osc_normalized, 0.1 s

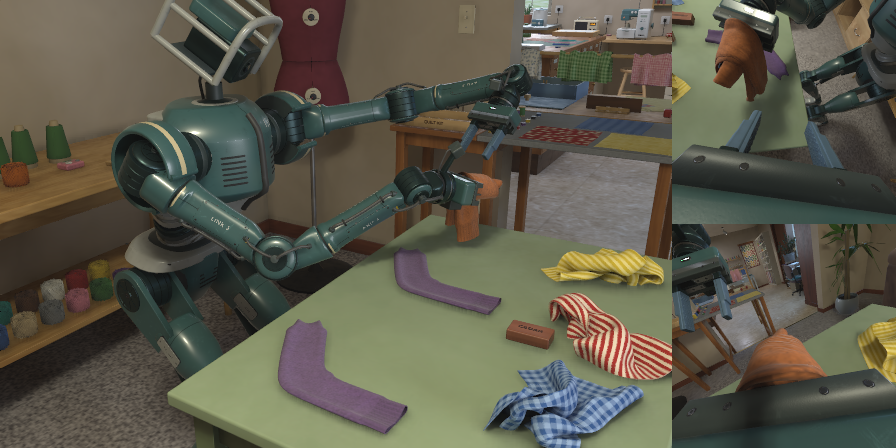R 584 225 943, 40 89 -19, 91 -42 -4, 3. L 503 354 985, -20 -68 -70, -96 27 1, 61. Base. Camera 1035 -1054 1362, -51 78 -35, 84 54 -2

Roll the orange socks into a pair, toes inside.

[0.000, 0.007, -0.024, 0.014, 0.064, 0.024, 1.00, 0.002, 0.002, -0.014, 0.015, -0.003, 0.027, -0.12, 0.000, 0.000, 0.000]
